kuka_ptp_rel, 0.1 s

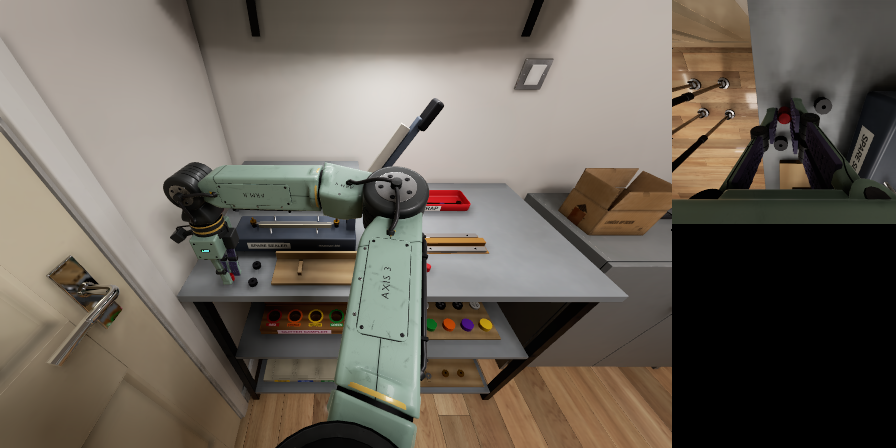R joints 20 107 -89 104 -73 87 -7, 637 268 36, 0 0 -100, 100 1 0, 16. Torso joints 617. Base. Head 0 38. Camera 242 1 509, 78 1 -62, 1 -100 0

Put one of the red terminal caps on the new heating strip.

PTP_REL {A1 -0.48, A2 0.50, A3 0.46, A4 -4.36, A5 0.60, A6 1.76, A7 -3.51}
GRIP(11.3)
